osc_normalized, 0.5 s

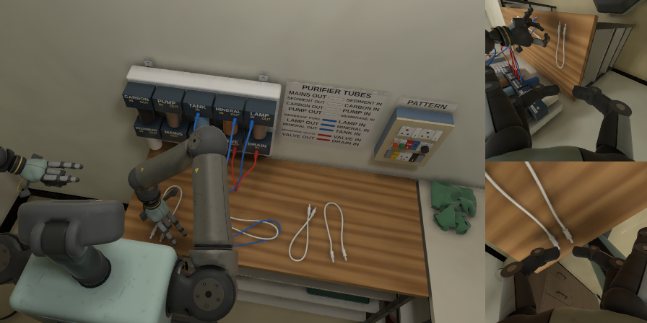R 384 44 87, -4 -4 -100, -53 -84 5, 17, tips 0 -18 129, 23 103 129, 0 17 130, -23 103 129. L 407 344 252, 14 -69 -71, 0 71 -70, 18, tips 0 18 128, 23 -103 129, 0 -17 130, -23 -103 129. Base. Camera -133 -322 1329, 56 8 -83, 16 -99 2

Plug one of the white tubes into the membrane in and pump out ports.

[0.003, -0.012, -0.092, -0.005, 0.000, 0.011, 0.72, 0.000, 0.000, 0.000, 0.000, 0.000, 0.000, 0.000, 0.000, 0.000, 0.000, 0.000, 0.000, 0.000, 0.000, 0.000, 0.000, 0.000, 0.000, 0.72, 0.000, 0.000, 0.000, 0.000, 0.000, 0.000, 0.000, 0.000, 0.000, 0.000, 0.000, 0.000, 0.000, 0.000, 0.000]
